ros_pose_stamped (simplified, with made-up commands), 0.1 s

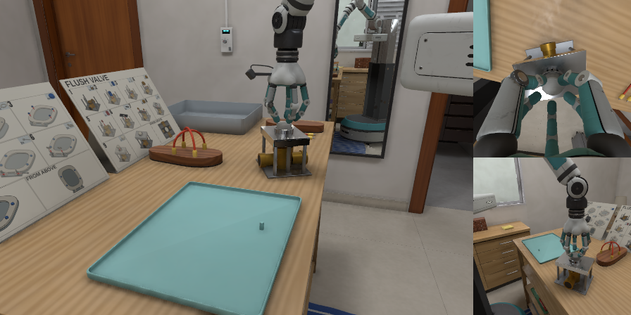R 616 -59 160, 0 0 -100, -4 -100 0, 42, tips 0 -28 147, 27 -8 146, 17 24 147, -18 24 146, -27 -8 146. Base. Camera -31 593 372, 75 -56 -35, -60 -80 -1
pose: {position: {x: 0.6158, y: -0.0590, z: 0.1600}, orientation: {x: -1.000, y: 0.020, z: -0.001, w: 0.000}}
gripper: {position: 0.0422}
thumb: {thumb_x: 0.0000, thumb_y: -0.0280, thumb_z: 0.1467}
index: {index_x: 0.0272, index_y: -0.0083, index_z: 0.1463}
middle: {middle_x: 0.0170, middle_y: 0.0244, middle_z: 0.1467}
ring: {ring_x: -0.0176, ring_y: 0.0237, ring_z: 0.1464}
little: {little_x: -0.0269, little_y: -0.0084, little_z: 0.1462}
base: {forward: 0.0000, left: 0.0000, turn_left: 0.000}

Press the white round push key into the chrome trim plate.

pose: {position: {x: 0.6173, y: -0.0589, z: 0.1611}, orientation: {x: -1.000, y: 0.020, z: -0.001, w: 0.000}}
gripper: {position: 0.0480}
thumb: {thumb_x: 0.0000, thumb_y: -0.0314, thumb_z: 0.1466}
index: {index_x: 0.0304, index_y: -0.0101, index_z: 0.1463}
middle: {middle_x: 0.0184, middle_y: 0.0262, middle_z: 0.1467}
ring: {ring_x: -0.0190, ring_y: 0.0255, ring_z: 0.1463}
little: {little_x: -0.0302, little_y: -0.0093, little_z: 0.1462}
base: {forward: 0.0002, left: -0.0001, turn_left: 0.000}
